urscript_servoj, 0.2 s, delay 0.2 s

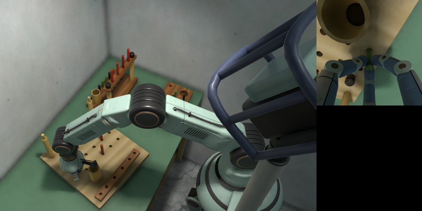R joints -23 53 76 -3 46 -48, 551 235 76, 0 0 -100, 30 95 0, 7, tips 0 -11 146, 10 6 147, -10 6 147. Torso joints 308. Camera 98 601 1207, 21 -58 -78, -90 -42 7
servoj([-0.3939, 0.9275, 1.3332, -0.0515, 0.7973, -0.8399])
rq_move(243)
set_thumb([0.000, -0.011, 0.146])
set_index([0.010, 0.006, 0.147])
set_middle([-0.010, 0.006, 0.147])
set_torso([0.308])

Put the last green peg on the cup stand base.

servoj([-0.3925, 0.8995, 1.3424, -0.0504, 0.8158, -0.8427])
rq_move(250)
set_thumb([0.000, 0.004, 0.137])
set_index([-0.010, -0.006, 0.133])
set_middle([0.011, -0.006, 0.132])
